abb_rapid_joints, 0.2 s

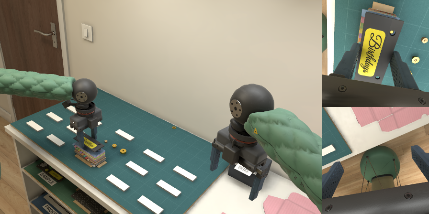R joints 107 39 -84 113 -71 99 -104, 651 -85 1090, 0 0 -100, 0 -100 0, 110. L joints -30 98 30 126 95 -86 -38, 560 487 894, 0 0 -100, 98 20 0, 49. Torso joints 525. Camera 144 -369 1606, 58 64 -51, 77 -64 6
T_ROB_R: MoveAbsJ [107.2,39.2,-84.4,113.3,-71.3,99.5,-103.7], vmax, fine, tool0;
T_ROB_R: g_MoveTo 110.0;
T_ROB_L: MoveAbsJ [-29.8,98.2,29.9,126.0,95.1,-85.6,-38.4], vmax, fine, tool0;
T_ROB_L: g_MoveTo 49.0;
Set_torso [524.9];

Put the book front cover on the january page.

T_ROB_L: MoveAbsJ [-30.4,98.3,29.4,126.1,94.4,-84.6,-38.3], vmax, fine, tool0;
T_ROB_L: g_MoveTo 44.2;
